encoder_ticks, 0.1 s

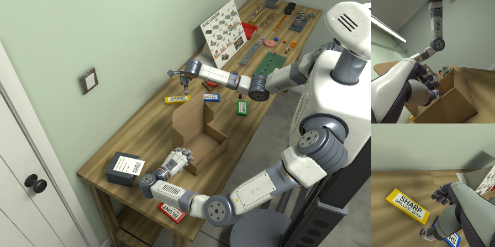R joints 37 12 -14 68 -14 -86 63, 666 -332 111, -1 1 -100, 53 -85 -1, 71, tips 15 4 125, 21 90 126, 4 90 126, -12 91 122, -28 92 108. L joints 37 24 -45 48 129 -96 -118, 480 98 105, -20 -75 -63, 33 56 -76, 3, tips 15 -38 124, 21 -55 126, 4 -56 125, -12 -56 122, -28 -59 109. Torso joints 874. Base. Camera 241 815 1136, 23 -64 -73, -93 -36 2
2465,2188,1888,2827,1883,1066,2770,71,15,4,125,21,90,126,4,90,126,-12,91,122,-28,92,108,2473,2321,1536,2599,3516,953,709,3,15,-38,124,21,-55,126,4,-56,125,-12,-56,122,-28,-59,109,874,0,0,2048

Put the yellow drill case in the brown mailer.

2558,2157,1862,2617,1867,1161,2837,72,15,4,125,21,90,126,4,91,126,-12,91,122,-27,92,108,2472,2322,1536,2600,3517,953,709,4,15,-37,125,21,-56,126,4,-56,125,-12,-56,122,-28,-59,109,874,0,0,2048
